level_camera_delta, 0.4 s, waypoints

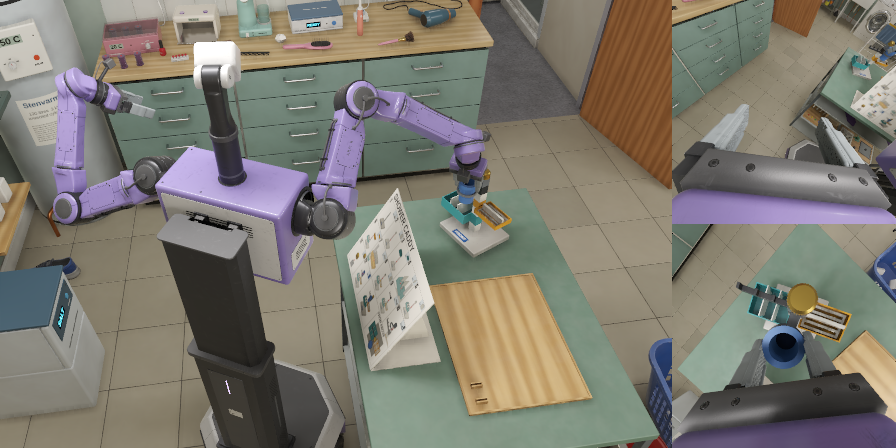R 354 1175 1340, 17 94 30, 88 0 -48, 52. L -601 1000 1518, 68 62 39, 56 -10 -82, 94. Base. Camera 1419, -2 70 71, 100 3 0

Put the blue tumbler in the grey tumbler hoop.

R500509500500500500490 L500500500 B500500500
